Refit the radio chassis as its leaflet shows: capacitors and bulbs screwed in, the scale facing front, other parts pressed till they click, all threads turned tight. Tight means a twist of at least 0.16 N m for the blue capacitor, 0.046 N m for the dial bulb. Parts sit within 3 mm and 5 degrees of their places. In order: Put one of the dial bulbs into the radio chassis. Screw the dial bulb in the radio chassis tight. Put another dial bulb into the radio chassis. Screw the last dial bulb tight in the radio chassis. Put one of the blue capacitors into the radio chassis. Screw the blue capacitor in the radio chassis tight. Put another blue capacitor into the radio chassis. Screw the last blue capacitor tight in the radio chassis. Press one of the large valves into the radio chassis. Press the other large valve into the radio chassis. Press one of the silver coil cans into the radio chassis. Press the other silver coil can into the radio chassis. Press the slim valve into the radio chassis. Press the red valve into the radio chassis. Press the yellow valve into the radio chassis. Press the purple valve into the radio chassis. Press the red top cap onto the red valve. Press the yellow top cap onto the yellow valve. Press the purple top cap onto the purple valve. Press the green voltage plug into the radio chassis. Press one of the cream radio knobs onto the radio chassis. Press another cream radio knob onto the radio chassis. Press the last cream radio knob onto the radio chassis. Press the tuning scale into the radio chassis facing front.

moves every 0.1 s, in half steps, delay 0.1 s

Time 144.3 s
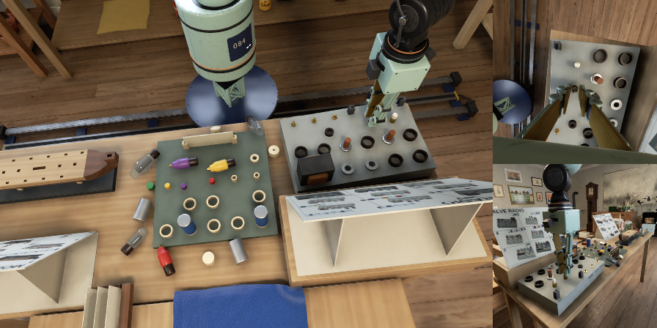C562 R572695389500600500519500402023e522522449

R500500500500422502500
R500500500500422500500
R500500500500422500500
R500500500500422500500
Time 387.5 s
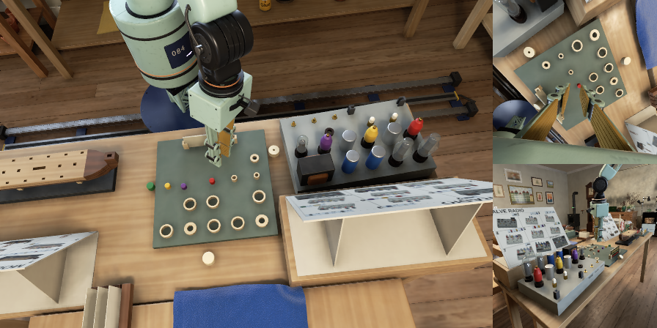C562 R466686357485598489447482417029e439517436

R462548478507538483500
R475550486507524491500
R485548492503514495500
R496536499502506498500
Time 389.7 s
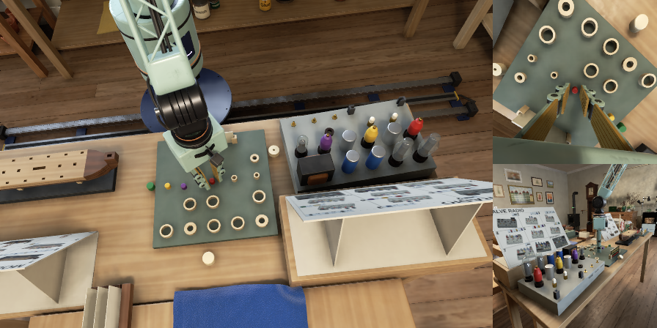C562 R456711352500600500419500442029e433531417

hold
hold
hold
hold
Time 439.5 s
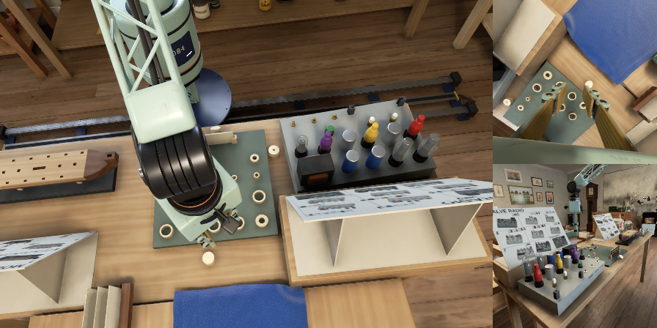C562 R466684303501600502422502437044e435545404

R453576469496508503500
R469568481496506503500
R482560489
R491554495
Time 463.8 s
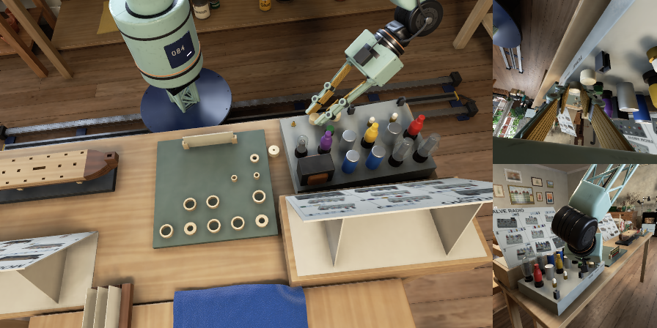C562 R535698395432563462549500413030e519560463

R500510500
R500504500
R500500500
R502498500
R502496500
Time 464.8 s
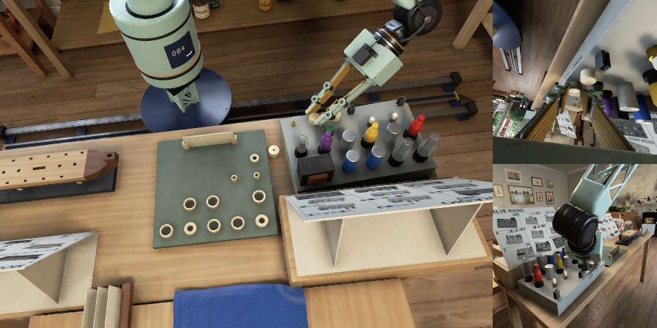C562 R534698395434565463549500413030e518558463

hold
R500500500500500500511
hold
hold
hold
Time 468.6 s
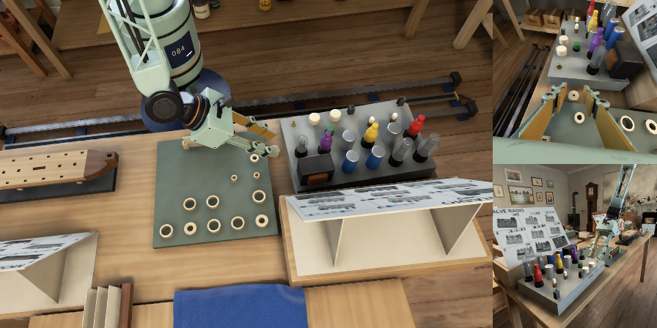C562 R498705376570571507510500400045e427534411

hold
hold
R500500500500500500500
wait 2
R500508500
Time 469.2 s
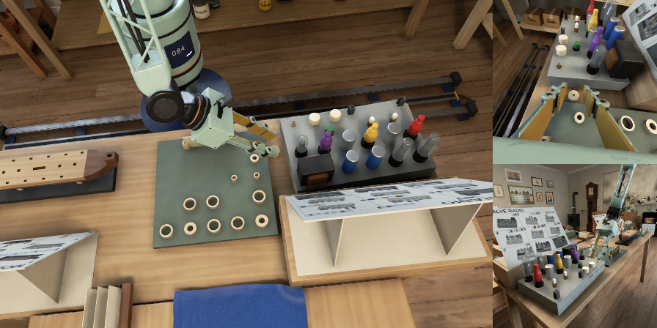C562 R498705376570571507509500400045e427534411

R500516500
R500528500
R500534500
R500532500
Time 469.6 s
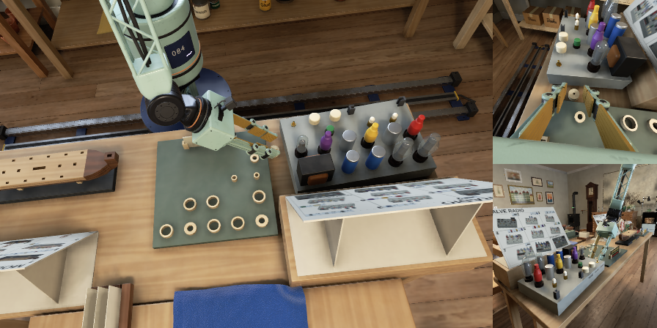C562 R498708376570571507510500400045e428537409

R500520500
R498508500
hold
R500500500
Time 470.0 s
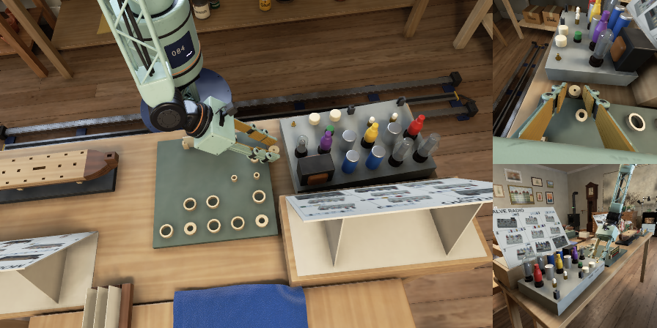C562 R498713376570571507510500400045e429541405

R500500500500500500460
R500500500500500500460
R500500500500500500460
R500500500500500500467
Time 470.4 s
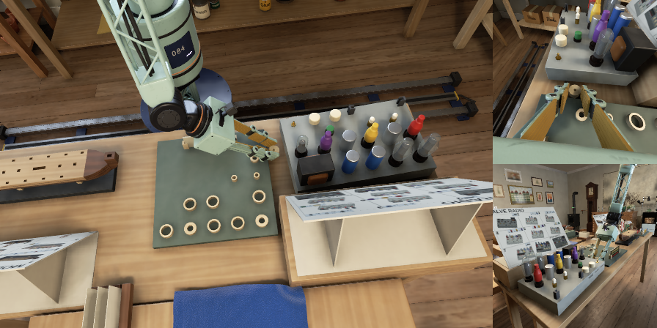C562 R498713376570571507510500400031e429541405

hold
hold
R500490500
R500476500
R500454498502498502500
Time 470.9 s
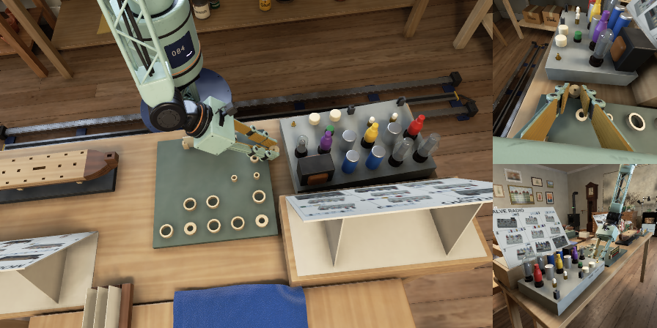C562 R498713376570571507510500400031e429540406

R499440494504494501500
R496438488511486504500
R495446481515480508500
R492460475520476513500
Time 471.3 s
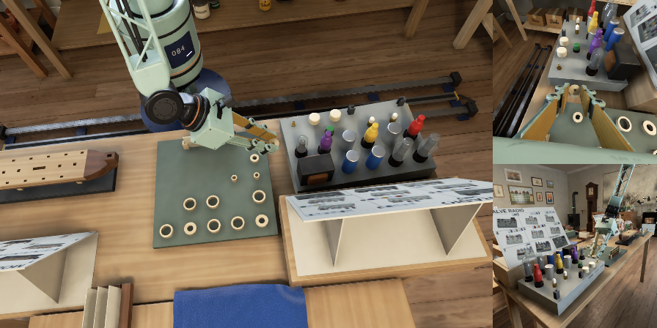C562 R498701375569572512513503401031e427533412

R487472472521476517500
R485480468520474523500
R482486466519474533500
R482492462517472542500
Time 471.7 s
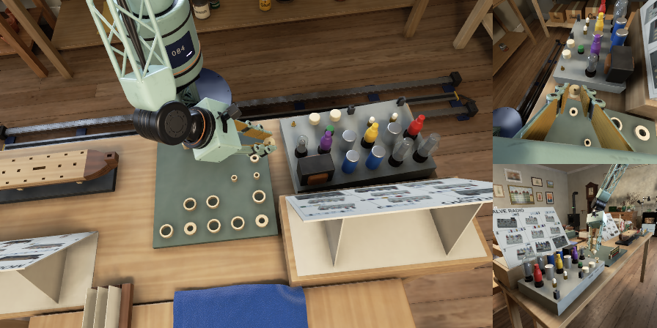C562 R495693369555577534529520407031e428535410

R479498459508472553500
R477502455500474561500
R475506455488478567500
R475510455478482566500
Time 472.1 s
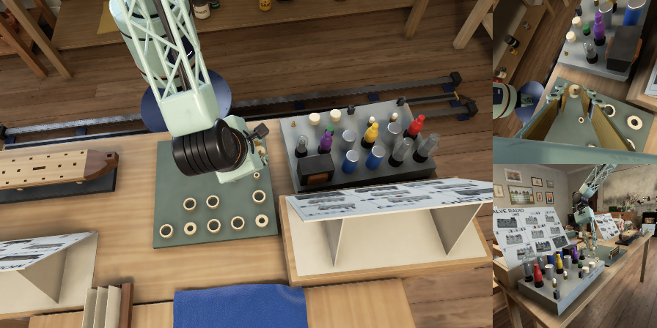C562 R490691360517587547535539415031e442545406

R475516455466484564500
R475518457457486562500
R480520461452488554500
R482522462448488545500
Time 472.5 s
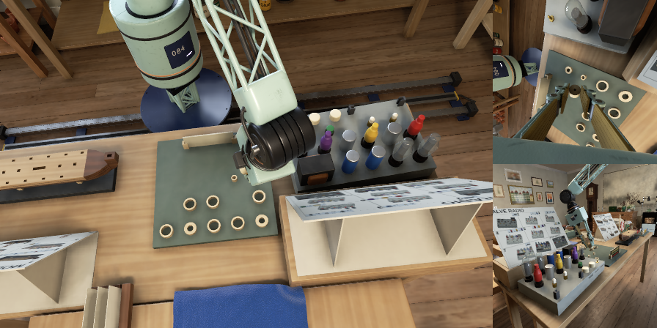C562 R484694350473592529526536410031e459549410

R483524470451490534500
R488522476457490525500
R493522483466492516500
R494520489475494510500
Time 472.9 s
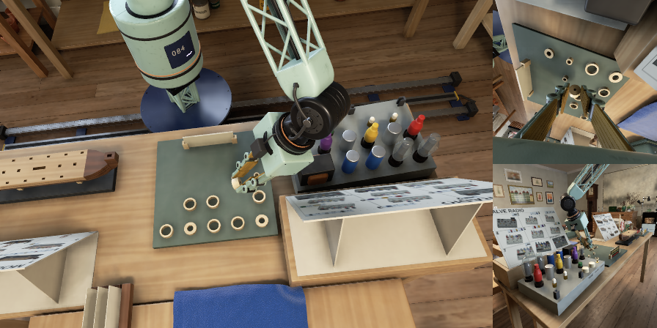C562 R480698344451587501524514404031e471549418

R495522495485496506500
R497524496492498503500
R498524498496500501500
R500522500498500500500
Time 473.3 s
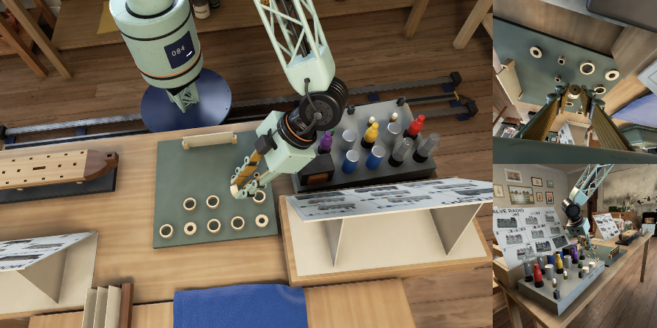C562 R479703341445582485527501404031e475551420

R500520502
R500518500
R500512500
R500508500
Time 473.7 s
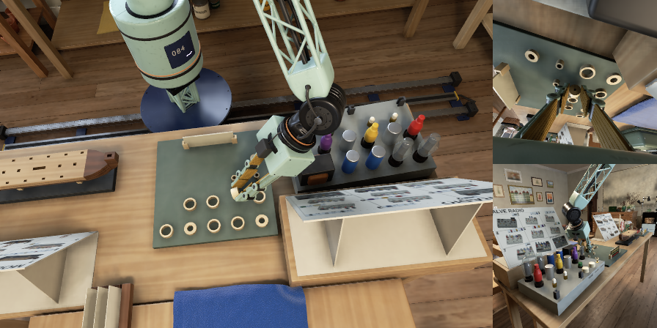C562 R479708341444582484527500404031e477553419

hold
hold
hold
R500500500500500500514
hold
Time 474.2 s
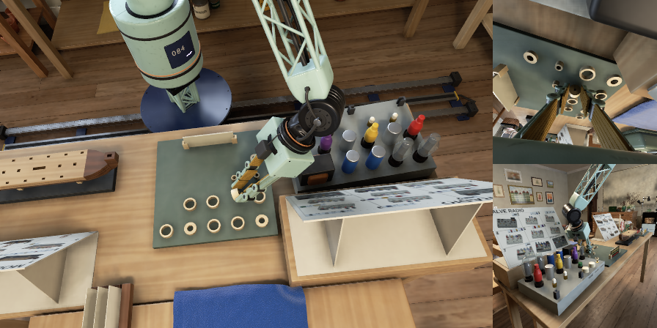C562 R479709341445582484527500404031e477554418

hold
hold
hold
hold
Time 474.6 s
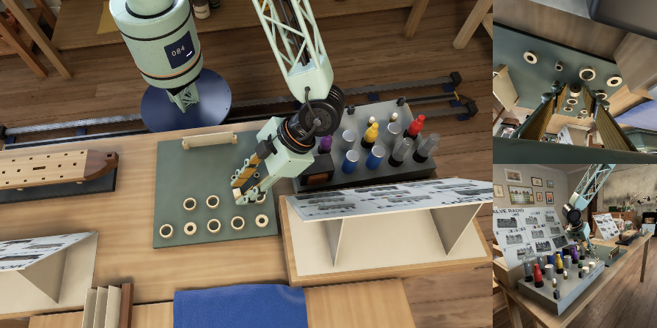C562 R479709341445582484527500404045e477554418

hold
hold
R500490500
R500478500500502500500
R500462500499510496500
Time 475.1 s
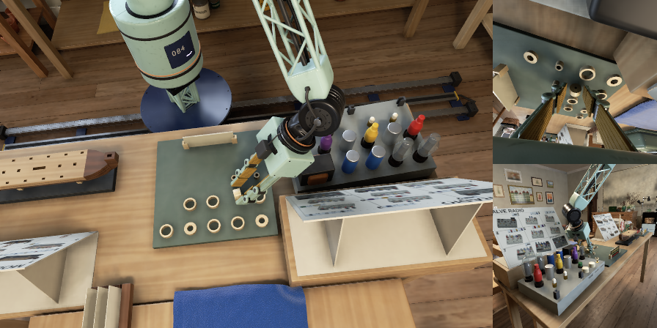C562 R479709341444582484527500404045e476553419

R498454498497520492500
R494456499496536486500
R494468499495550483500
R493478497495558483500
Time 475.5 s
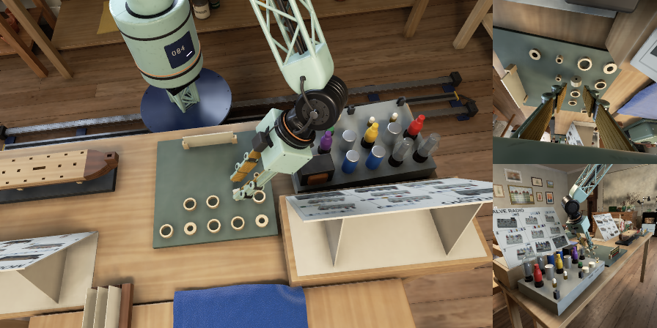C562 R479699341447584490512496401045e472548420

R494480499495564483500
R494486499495566483500
R492486499495566483500
R491488497497568484500
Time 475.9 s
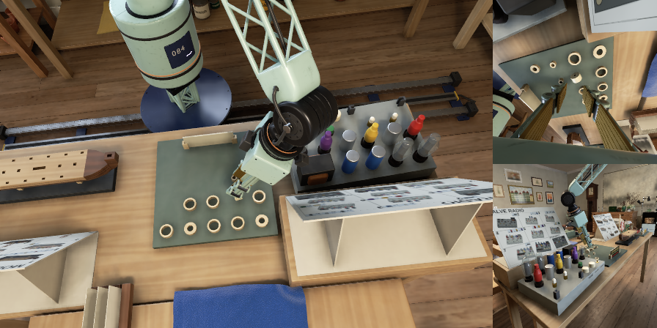C562 R477695341458591508465492407045e463547415

R491490497497568484500
R493494497498568486500
R494492499500568488500
R494494499502568488500
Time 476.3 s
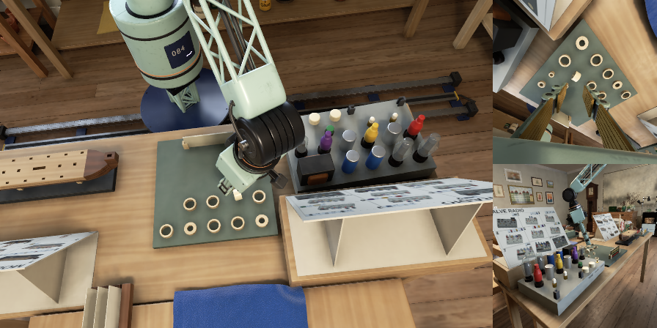C562 R476692341476595521424495436045e453546410

R492496499502568488500
R492496499502568489500
R493498497504568489500
R493498497506568489500
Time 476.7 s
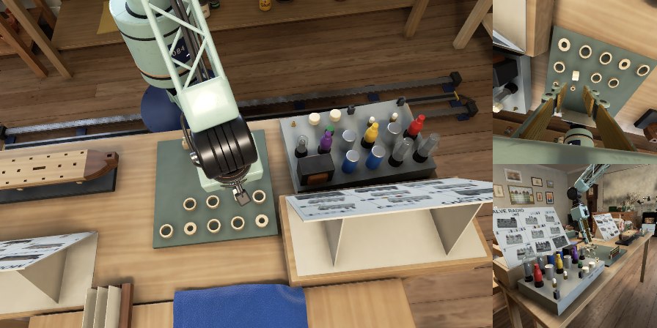C562 R474691340495596529402501481045e442544407

R493498497507566491500
R494498499507566491500
R494500499509568491500
R491502497511568490500
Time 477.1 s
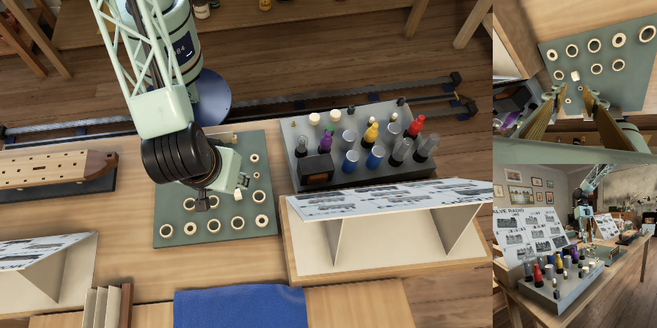C562 R474691340513594530403506526045e432541406

R493506497513566490500
R491506497513564490500
R493508497513564490500
R494510499513558490500
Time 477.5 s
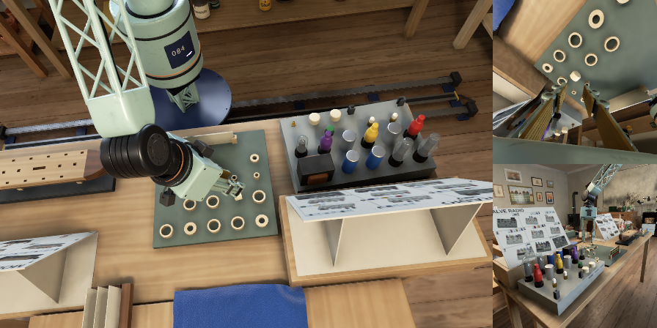C562 R472692339535590525433506574045e422538406

R494516499511550492500
R494524499509540493500
R496530499507530495500
R498528498504516497500
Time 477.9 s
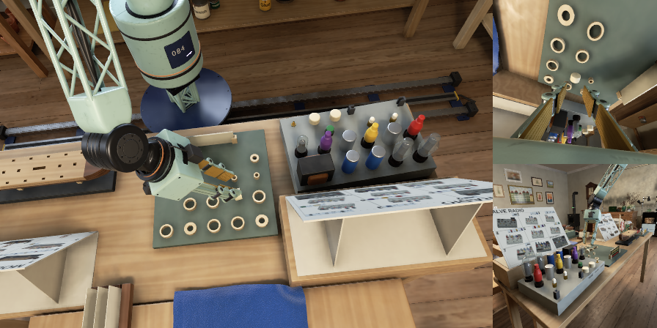C562 R471695339549586516466501594045e416537406

R500520500
R500510502
R500504500
R500500500
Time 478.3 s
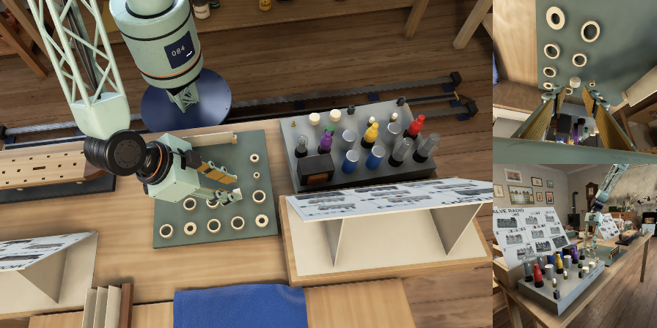C562 R471700339551585514473500596045e415539404

hold
hold
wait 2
R500504500
R500512500
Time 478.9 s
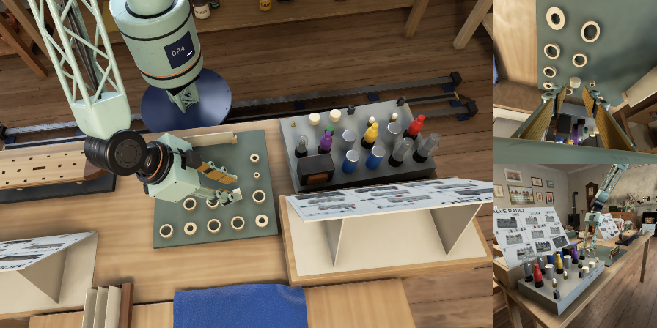C562 R471700339551585514473500596045e415539404

R502522500
R502530500502500498500
R502534500
R500534500
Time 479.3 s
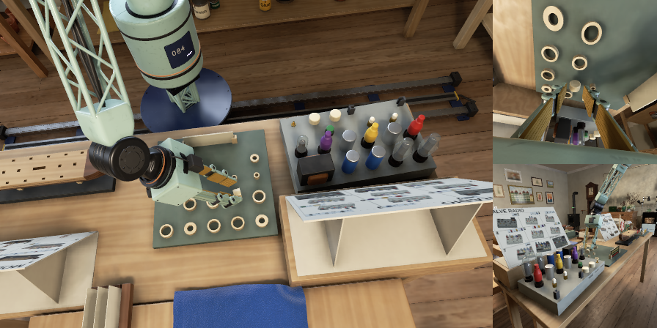C562 R471705339551585515473500596045e415542401

R500524500
R498516500
R500508500
hold
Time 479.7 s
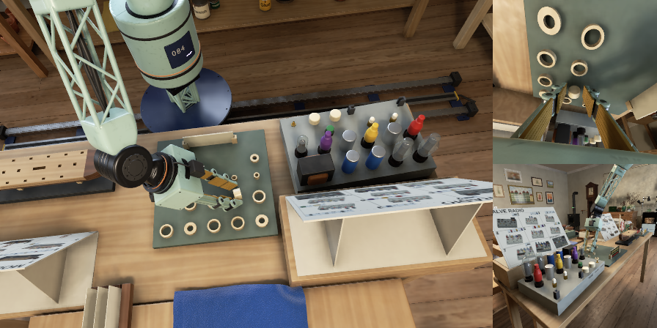C562 R471710339552584515473500596045e415545398

hold
R500500500498500500460
R500500500498500500460
R500500500500500500460
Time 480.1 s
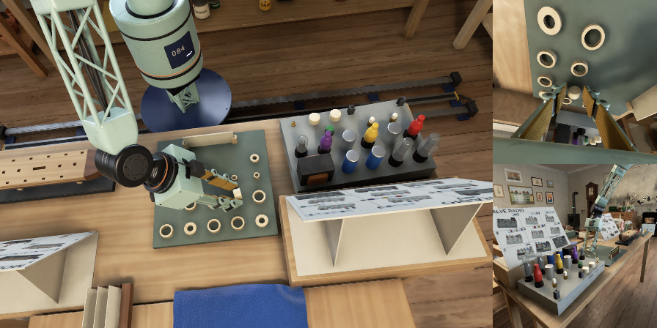C562 R471710339552585514473500596042e416545398

R500500500500500500464
hold
hold
hold
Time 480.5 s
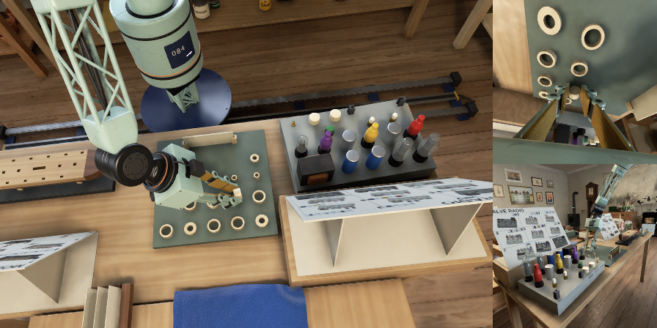C562 R471710339552585514473501596031e416545399

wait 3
R500488500
R500476500
R502454502502500502500
R509434507507496503500
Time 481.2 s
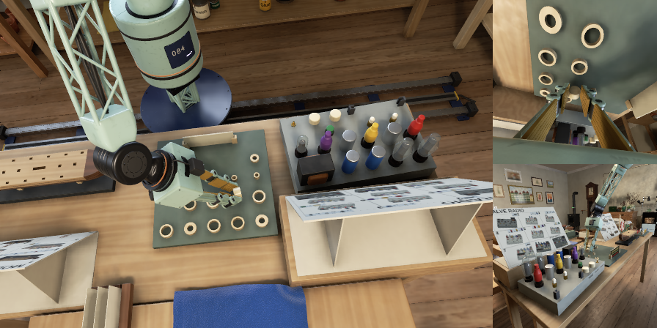C562 R471707339552585514473501596030e415544400

R523414519514490510500
R539406530521484519500
R558410547529478532500
R568422560535474543500
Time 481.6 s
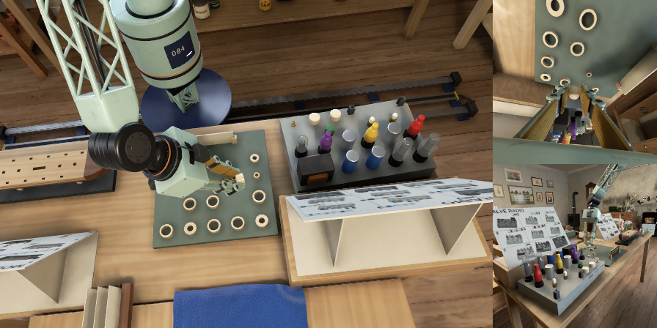C562 R476690342545586523468491594030e420536407

R571444564531474552500
R567460562523474557500
R563476563513478559500
R558484560503480558500
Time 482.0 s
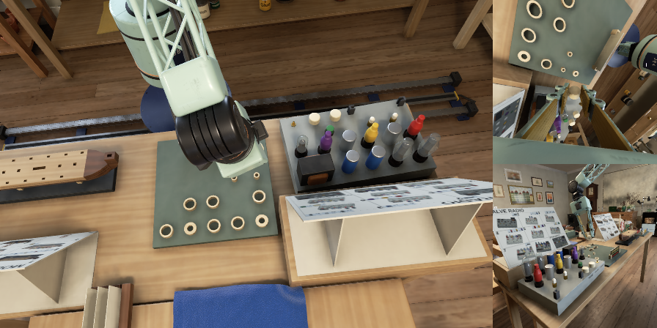C562 R490676355507589544462461584030e444540411

R554490558495482558500
R552496557487484557500
R548502559479484556500
R548506559470482553500
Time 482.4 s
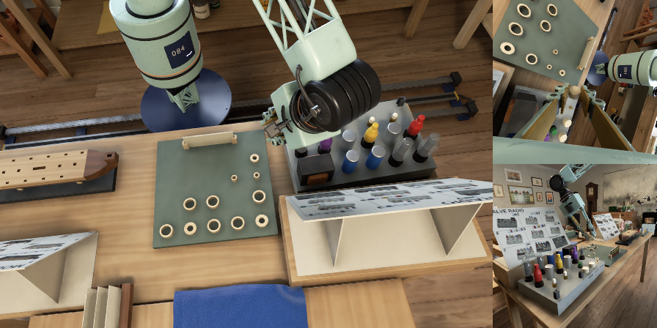C562 R502673368465585540471450582030e470547419

R546510558463482550500
R543516556457482545500
R541522556452480540500
R539528555450480532500
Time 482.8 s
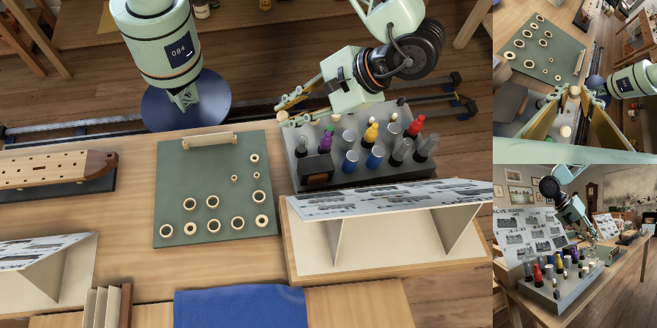C562 R511675380433573513478463590030e493551436

R534536547451482524500
R526542538460486515500
R521544529469488509500
R513544518481492505500
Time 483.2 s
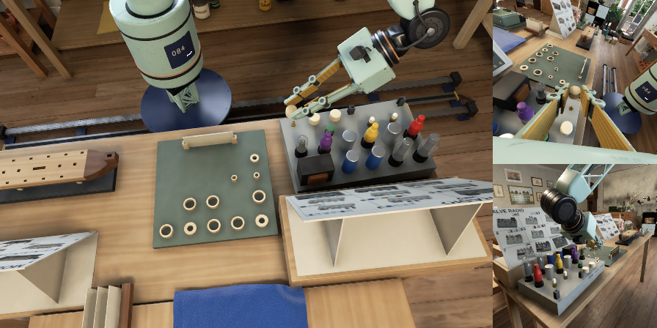C562 R518681389421559484472489595030e510556453

R508544511490496502500
R503534504
R500524502
hold
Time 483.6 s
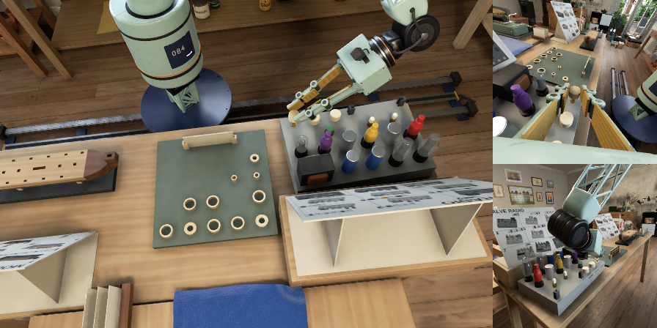C562 R520691393420552472467500594030e517562457

hold
hold
hold
R500502500
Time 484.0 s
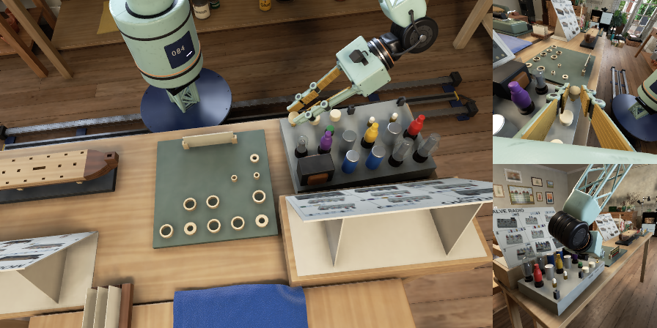C562 R520693393420553472467500594030e517562456

hold
hold
hold
R500502500
R500506500
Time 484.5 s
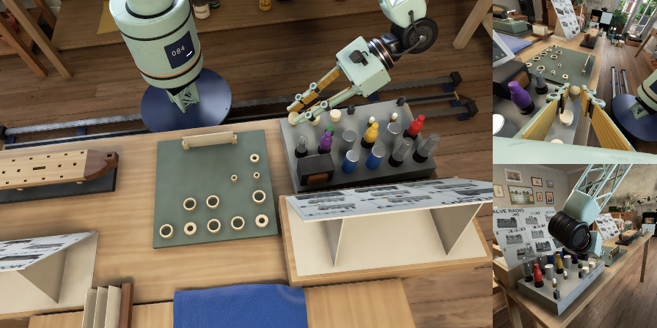C562 R520693393420553472467500594030e517562456

R502510498
R502510498
R500510500
R500508500
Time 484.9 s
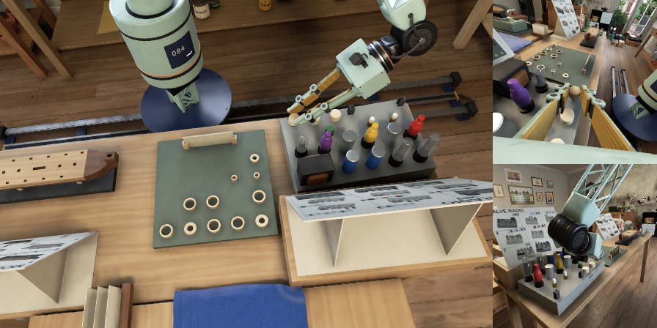C562 R521695393420553472467500594030e517564456

R500508500
R500508500
R500508500
R500506500
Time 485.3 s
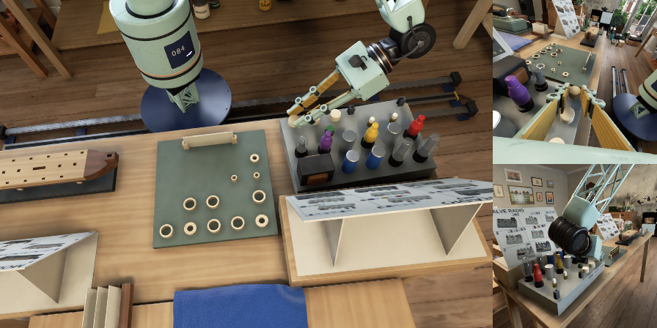C562 R520697393420553472467500594030e518565456

hold
hold
hold
R500504500
R500510500
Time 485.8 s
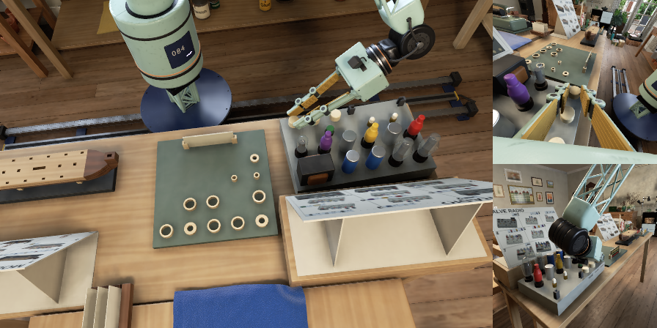C562 R520697393420553472467500594030e518565455

R500512500
R502514500
R500516500
R500516500500500498500
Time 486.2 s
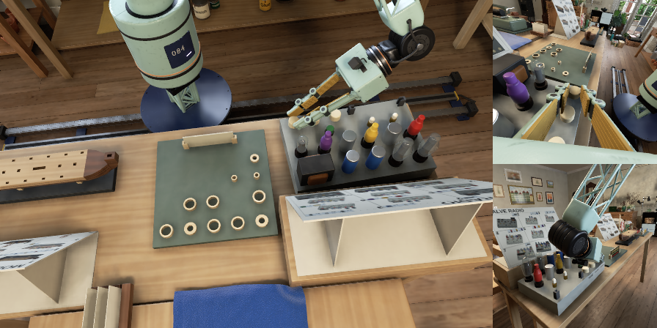C562 R520698393420552472467500594030e519567455

hold
hold
hold
R500510500
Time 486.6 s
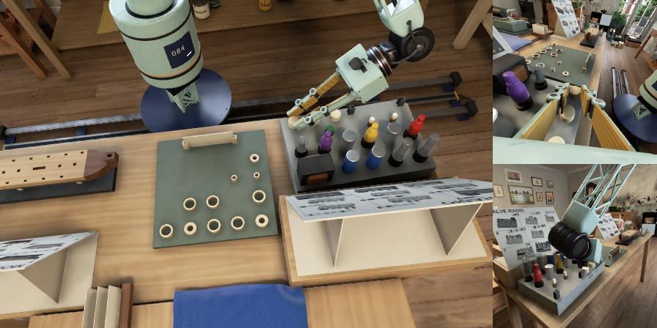C562 R520698393419552472467500594031e520567455

R500504500
R500500500
R502496500
hold
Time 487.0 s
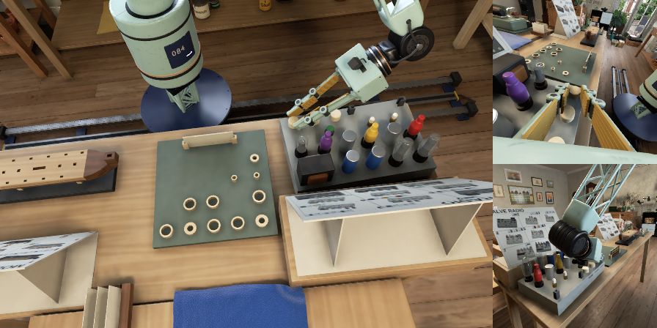C562 R520698393420553472467500594030e519566455

hold
hold
R500500500
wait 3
R500500500500500500511
hold
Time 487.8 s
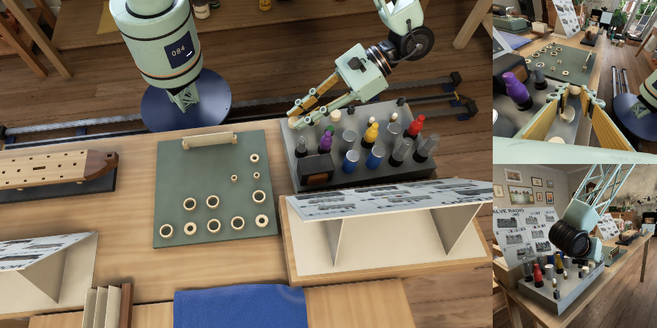C562 R520698393420553472467500594030e519566455

hold
hold
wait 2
R509492505
R521484507
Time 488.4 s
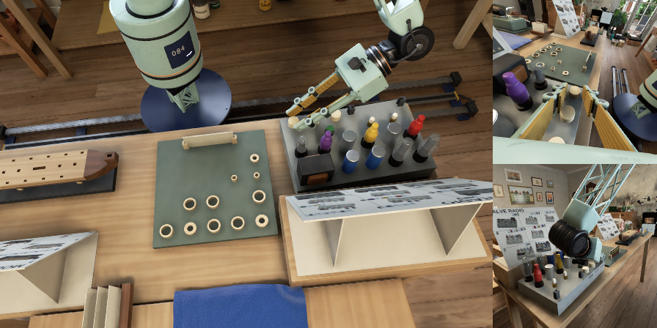C562 R520698393420553472467500594042e519566455

R536472512
R541466514504500497475
R524456508511504492500
R493452495522508484500
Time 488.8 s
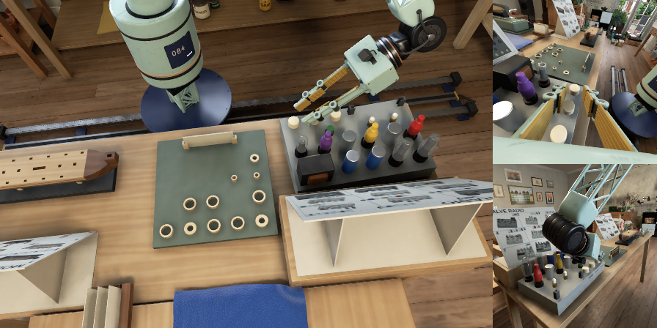C562 R527693395421554473467499594042e519565458

R451454484530512473500
R419460476533514464500
R403466473530514461500
R399474474528514457500
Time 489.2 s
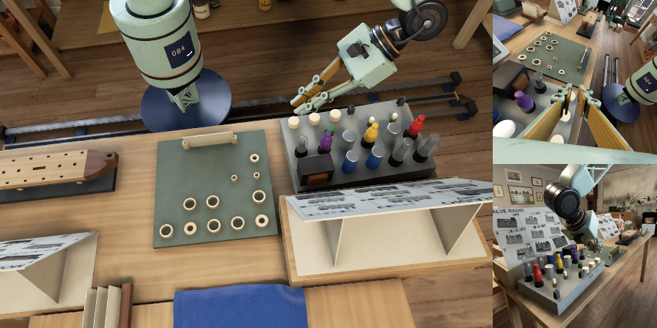C562 R519684393430571489472487595017e503548452

R395480476522516458500
R391484479514516459500
R394488482510514458500
R394492484504514461500
